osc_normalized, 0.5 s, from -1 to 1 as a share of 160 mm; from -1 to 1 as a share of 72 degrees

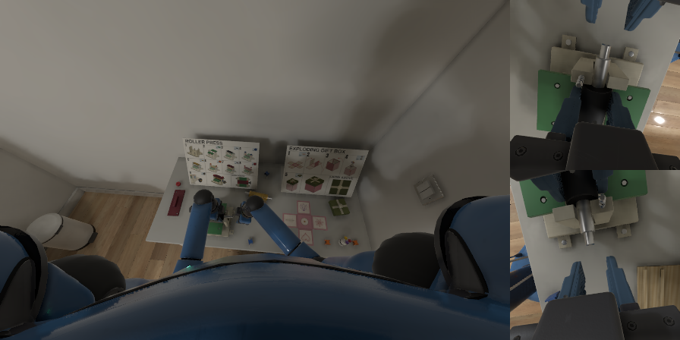R 356 56 90, 5 34 -94, 99 -15 0, 30. L 372 158 99, -1 -11 -99, -99 15 0, 35. Base. Camera 99 -4 957, 53 -3 -85, -6 -100 0

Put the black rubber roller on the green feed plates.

[0.000, 0.000, 0.000, 0.000, 0.000, 0.000, 0.36, 0.002, 0.011, -0.073, -0.039, 0.005, 0.001, 1.00, 0.000, 0.000, 0.000]
